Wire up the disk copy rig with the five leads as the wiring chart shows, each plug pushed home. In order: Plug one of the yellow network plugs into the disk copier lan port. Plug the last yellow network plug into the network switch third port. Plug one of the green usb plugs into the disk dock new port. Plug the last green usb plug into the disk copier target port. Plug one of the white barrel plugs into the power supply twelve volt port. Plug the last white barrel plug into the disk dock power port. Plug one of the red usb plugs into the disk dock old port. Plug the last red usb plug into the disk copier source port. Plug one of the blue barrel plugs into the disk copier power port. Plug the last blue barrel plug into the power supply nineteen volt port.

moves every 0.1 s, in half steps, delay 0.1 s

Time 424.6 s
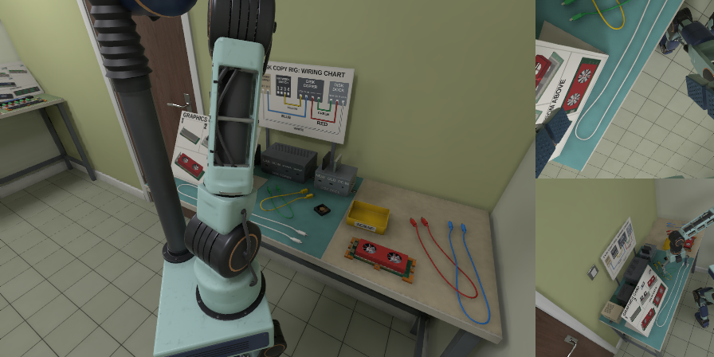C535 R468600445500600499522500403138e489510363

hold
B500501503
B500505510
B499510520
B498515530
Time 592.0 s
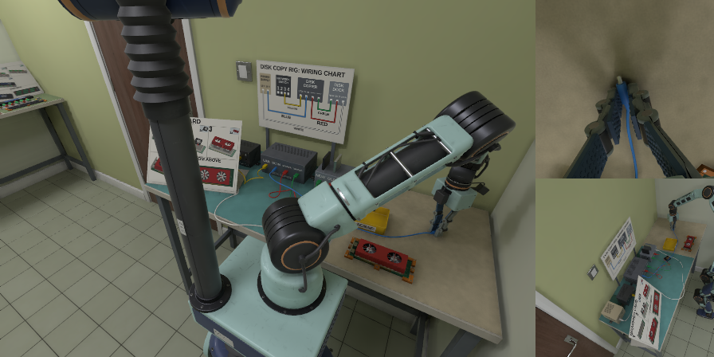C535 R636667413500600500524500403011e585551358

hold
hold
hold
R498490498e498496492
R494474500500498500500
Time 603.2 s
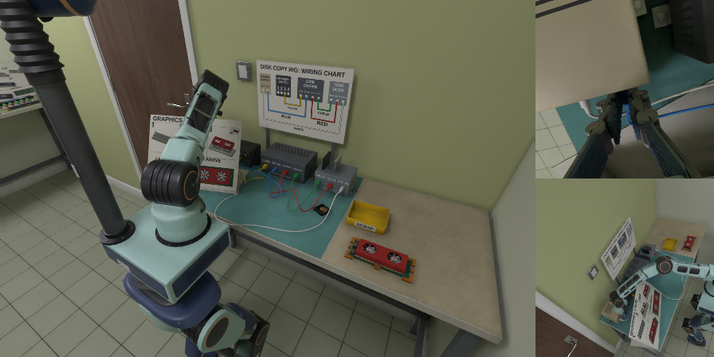C535 R423657546500600500586500449010e453562467

R513500521500502498500
R513500523502502498500
R513502521
hold
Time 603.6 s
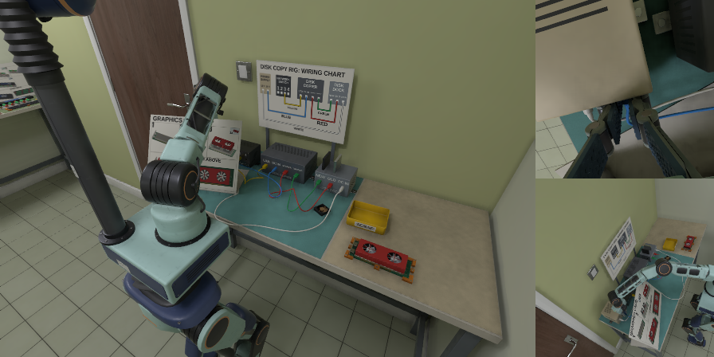C535 R424657548500600498585499448010e452565469

R508502510
R502502504
R498502496
R498500496
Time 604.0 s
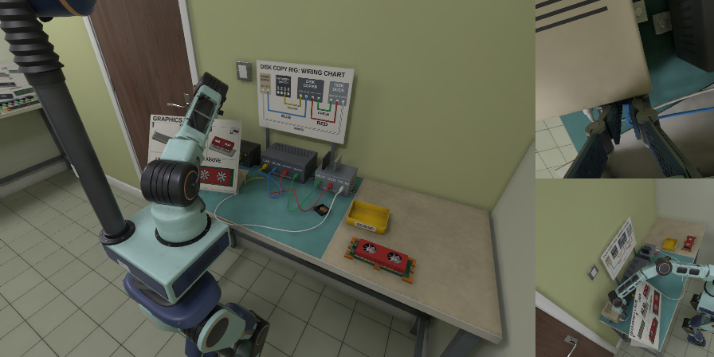C535 R424657548500600500585500448010e452564468

R498500496
hold
hold
R500500498498500500513
R500500502e502510502
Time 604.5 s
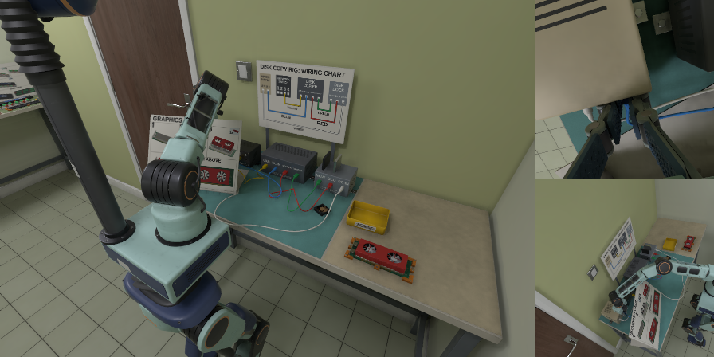C535 R424657548500600500585500448010e452563468

R500500502500500500500e506508502
R502496502
R498482498
R496464496
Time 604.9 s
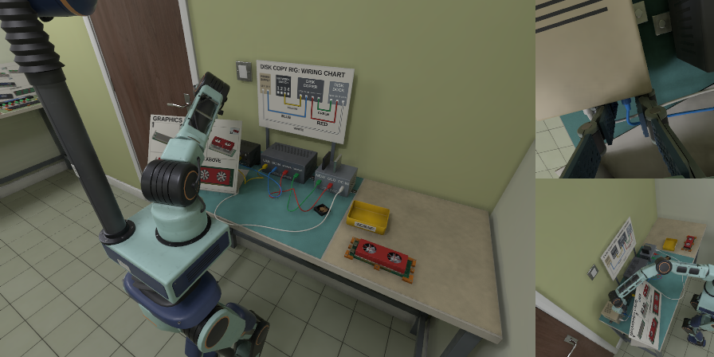C535 R424657548500600500585500448023e453564468

R498462496500496500500
R500464498500492500500
R500454500502484498500
R500436500502476498500
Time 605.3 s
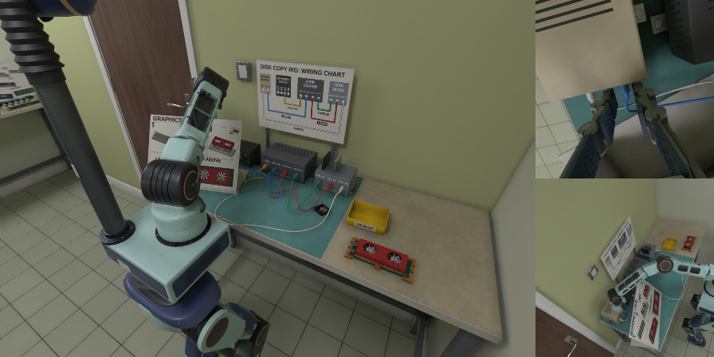C535 R424649547500600500588500452023e453560466

R502426496502466500500
R504424496504458500507
R510432492506450500500
R513448489506444500500
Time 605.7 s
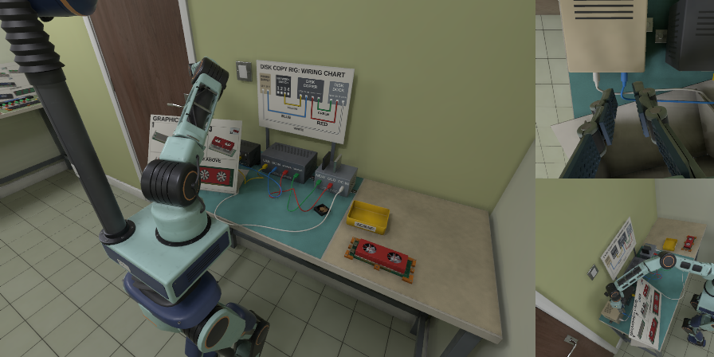C535 R425633547500600504597501478027e454553463

R517470487506440500500e539480478
R519486485506436500500e547486478
R521496483506432502500e551490478
R521498483506432502500e549492476
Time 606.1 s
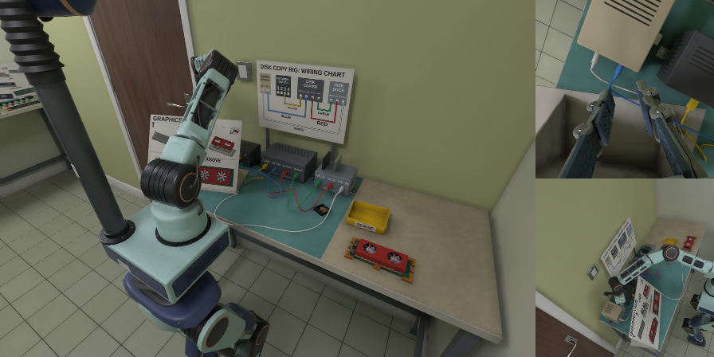C535 R428627544497600508597501524030e462547457

R523500481506434502500e549500478
R523500481506432504500
R523500481506432504500
R521500481504432506500
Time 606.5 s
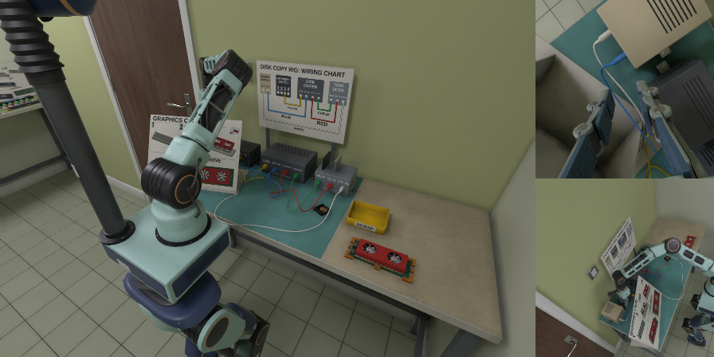C535 R433627540489599510573501568030e473547452

R521502481502432506500
R523502481502432506500e542532496
R521500481502432506500
R523500479502432508500
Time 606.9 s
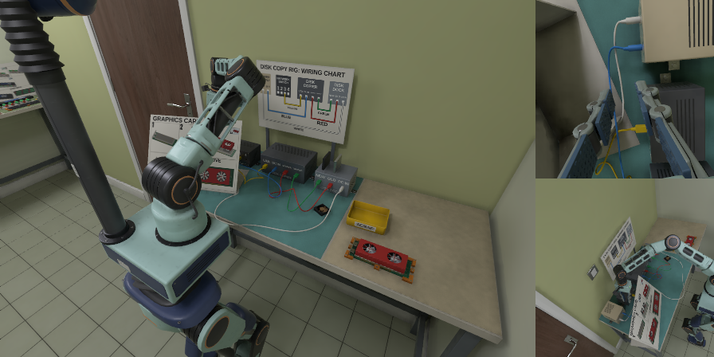C535 R438627535481598505530501595030e482551450

R521502479500432508500
R521502479500432506500
R521502481498432506500
R523500479496432506500e497538520
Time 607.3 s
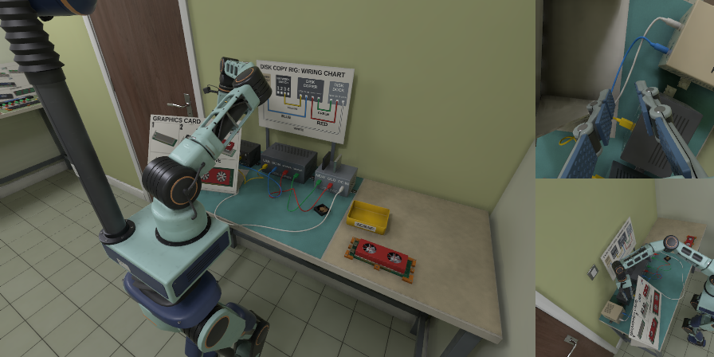C535 R443627531475597494479501598030e487558451

R521502479496432506500
R521502479496432506500
R521502479494434506500
R519508479494434506500
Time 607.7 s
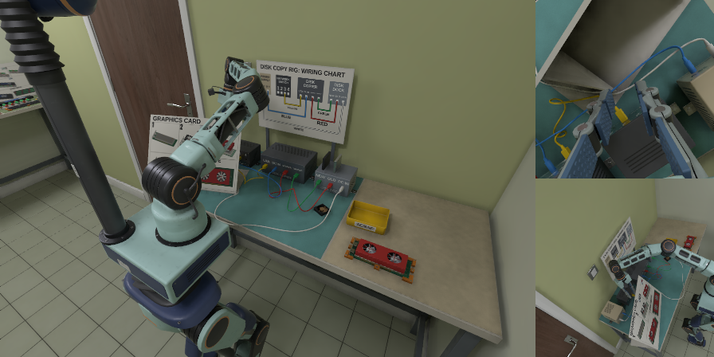C535 R447627526477595479434501575030e485564455

R517518481496442504500
R513528481496448504500
R507538482496458502500e498526510
R503548484496466502500
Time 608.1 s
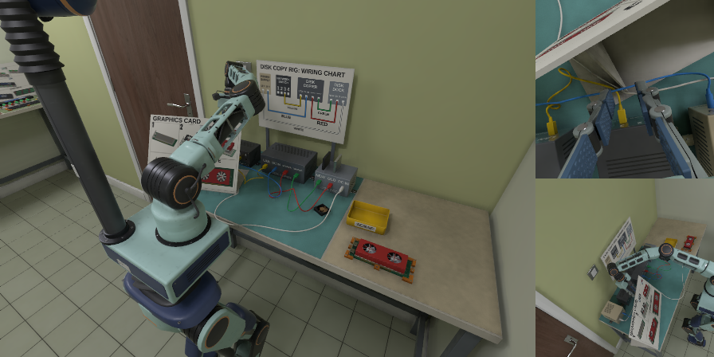C535 R451631522485593467409500542030e482568459

R501548488498474500500
R500540490500482500500
R498530492500490500500
R500520496498494500500
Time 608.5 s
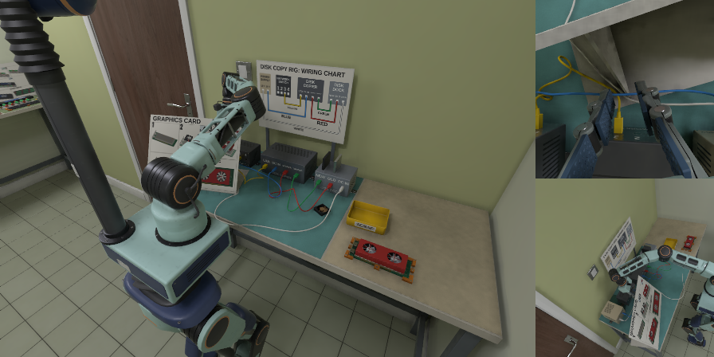C535 R451641520491593464403500525030e482573460

R498510498
hold
hold
hold
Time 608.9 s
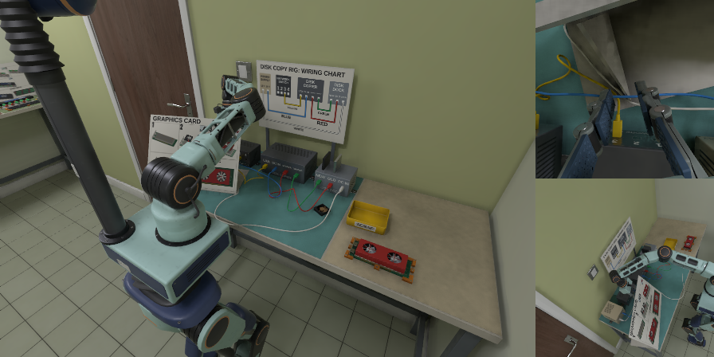C535 R451643519491592463403500523030e482574461

R500506498
R500514496502500500500
R500524492
R498528490
